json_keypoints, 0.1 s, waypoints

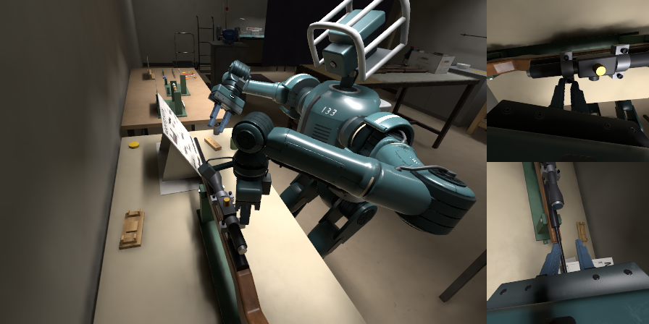R 448 -64 297, 51 51 -69, 81 -2 59, 30. L 468 278 235, 0 0 -100, -35 -94 0, 12. Base. Camera 622 625 629, -31 -77 -55, -94 33 7
{"right": {"points": [386.4, -125.5, 379.1, 427.8, -63.4, 281.9, 468.2, -64.3, 311.4]}, "left": {"points": [467.1, 278.1, 355.1, 462.0, 262.9, 235.1, 473.2, 293.3, 235.2]}, "base": [0.0, 0.0, 0.000]}

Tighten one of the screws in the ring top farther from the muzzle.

{"right": {"points": [386.9, -126.6, 379.3, 427.8, -63.9, 282.2, 468.2, -64.6, 311.7]}, "left": {"points": [466.5, 273.9, 355.8, 468.8, 258.3, 235.8, 465.3, 289.8, 235.8]}, "base": [-0.5, -0.6, 0.000]}
